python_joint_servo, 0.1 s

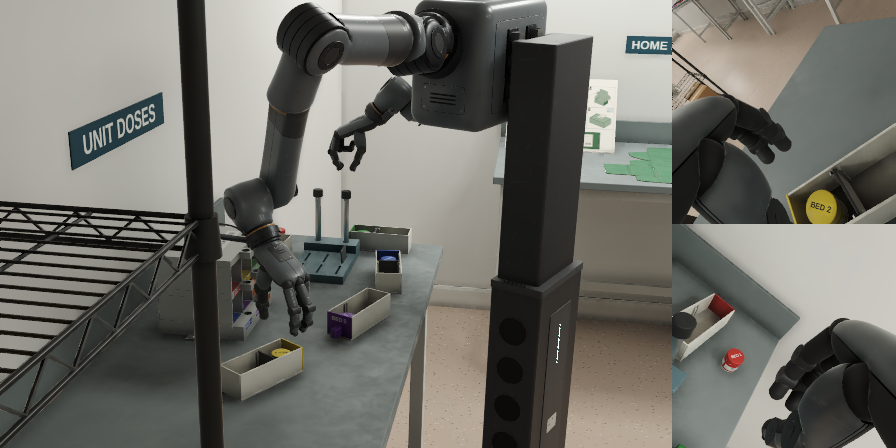R joints 62 78 -104 127 3 -35 90, 480 -142 205, 7 5 -100, 90 42 8, 16, tips 17 30 123, 25 63 124, 6 63 124, -13 41 66. L joints -13 103 -48 121 82 -67 -162, 147 517 108, 0 1 -100, 99 -11 -1, 72, tips 16 -2 124, 28 -91 125, 6 -91 125, -13 -40 66. Torso joints 884. Base. Camera -805 1634 771, 57 -76 -31, -80 -60 0
right.servo_j([1.083, 1.356, -1.821, 2.211, 0.044, -0.610, 1.576])
right.gripper.move(0.016)
right.move_thumb(0.017, 0.030, 0.123)
right.move_index(0.025, 0.063, 0.124)
right.move_middle(0.006, 0.063, 0.124)
right.move_ring(-0.013, 0.041, 0.066)
left.servo_j([-0.218, 1.793, -0.842, 2.104, 1.439, -1.172, -2.828])
left.gripper.move(0.072)
left.move_thumb(0.016, -0.002, 0.124)
left.move_index(0.028, -0.091, 0.125)
left.move_middle(0.006, -0.091, 0.125)
left.move_ring(-0.013, -0.040, 0.066)
torso.move(0.884)
base.move(0.000, 0.000, 0.000)

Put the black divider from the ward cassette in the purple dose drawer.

right.servo_j([1.079, 1.363, -1.820, 2.221, 0.035, -0.614, 1.580])
right.move_thumb(0.017, 0.031, 0.123)
right.move_ring(-0.013, 0.040, 0.066)
left.servo_j([-0.224, 1.801, -0.845, 2.110, 1.438, -1.161, -2.826])
left.move_index(0.027, -0.091, 0.125)
base.move(-0.005, 0.000, -0.001)
